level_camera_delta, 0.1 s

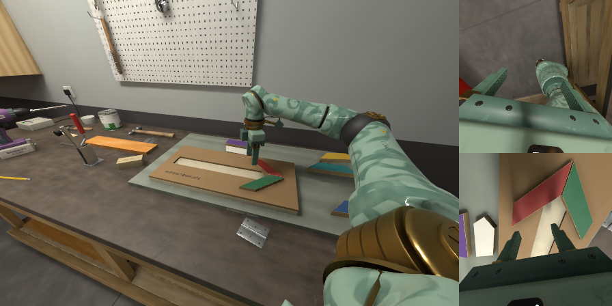R 86 319 497, 1 100 0, 15 0 -99, 62. L -421 202 -105, 0 100 0, 73 0 68, 110. Base. Head -43 31. Camera 416, 0 52 85, 100 0 0

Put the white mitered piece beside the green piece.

R486501547501519500500 L500500500500500500500 B500500500
